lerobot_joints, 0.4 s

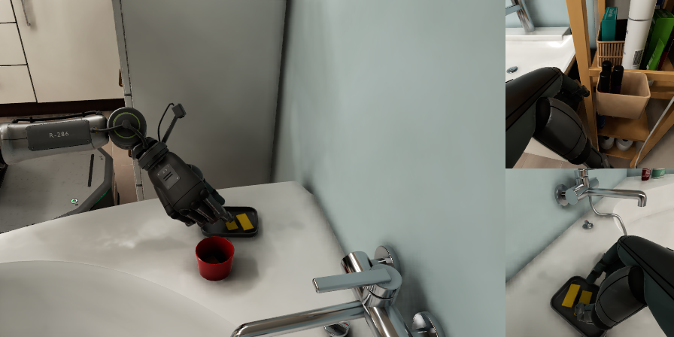R joints -5 40 99 -2 -55 111, 565 -624 51, 65 11 -75, 17 -99 1, 21, tips 18 29 148, 18 83 149, 8 52 88, -12 48 78, -26 47 70. L joints 18 69 100 24 -112 124, 552 760 340, 42 22 -88, 46 -89 0, 114, tips 18 13 147, 25 -124 148, 5 -124 149, -15 -125 145, -33 -123 122. Torso joints 561. Camera 444 -1317 670, 20 78 -59, 98 -21 5
{"right_j1.pos": -5.4, "right_j2.pos": 39.7, "right_j3.pos": 98.6, "right_j4.pos": -2.2, "right_j5.pos": -55.1, "right_j6.pos": 111.4, "right_grip.pos": 18, "right_thumb_x.pos": 17.8, "right_thumb_y.pos": 28.7, "right_thumb_z.pos": 148.1, "right_index_x.pos": 18.1, "right_index_y.pos": 83.0, "right_index_z.pos": 149.1, "right_middle_x.pos": 7.5, "right_middle_y.pos": 51.9, "right_middle_z.pos": 88.1, "right_ring_x.pos": -11.8, "right_ring_y.pos": 47.9, "right_ring_z.pos": 78.2, "right_little_x.pos": -25.5, "right_little_y.pos": 46.6, "right_little_z.pos": 70.3, "left_j1.pos": 18.3, "left_j2.pos": 68.6, "left_j3.pos": 100.1, "left_j4.pos": 23.8, "left_j5.pos": -112.1, "left_j6.pos": 124.2, "left_grip.pos": 100, "left_thumb_x.pos": 17.9, "left_thumb_y.pos": 12.6, "left_thumb_z.pos": 147.0, "left_index_x.pos": 25.1, "left_index_y.pos": -124.1, "left_index_z.pos": 148.4, "left_middle_x.pos": 4.7, "left_middle_y.pos": -124.5, "left_middle_z.pos": 149.1, "left_ring_x.pos": -14.9, "left_ring_y.pos": -125.2, "left_ring_z.pos": 144.7, "left_little_x.pos": -33.4, "left_little_y.pos": -123.0, "left_little_z.pos": 122.4, "t1.pos": 561.3}

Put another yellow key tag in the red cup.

{"right_j1.pos": -4.1, "right_j2.pos": 38.0, "right_j3.pos": 95.9, "right_j4.pos": -3.4, "right_j5.pos": -54.1, "right_j6.pos": 111.3, "right_grip.pos": 18, "right_thumb_x.pos": 17.8, "right_thumb_y.pos": 29.3, "right_thumb_z.pos": 147.3, "right_index_x.pos": 18.1, "right_index_y.pos": 81.6, "right_index_z.pos": 148.9, "right_middle_x.pos": 7.2, "right_middle_y.pos": 52.2, "right_middle_z.pos": 88.4, "right_ring_x.pos": -12.0, "right_ring_y.pos": 48.6, "right_ring_z.pos": 77.6, "right_little_x.pos": -25.1, "right_little_y.pos": 46.3, "right_little_z.pos": 69.5, "left_j1.pos": 18.4, "left_j2.pos": 68.5, "left_j3.pos": 100.0, "left_j4.pos": 23.8, "left_j5.pos": -112.1, "left_j6.pos": 124.1, "left_grip.pos": 100, "left_thumb_x.pos": 17.9, "left_thumb_y.pos": 12.6, "left_thumb_z.pos": 147.0, "left_index_x.pos": 25.1, "left_index_y.pos": -124.1, "left_index_z.pos": 148.4, "left_middle_x.pos": 4.7, "left_middle_y.pos": -124.5, "left_middle_z.pos": 149.1, "left_ring_x.pos": -14.9, "left_ring_y.pos": -125.2, "left_ring_z.pos": 144.7, "left_little_x.pos": -33.4, "left_little_y.pos": -123.0, "left_little_z.pos": 122.4, "t1.pos": 561.2}
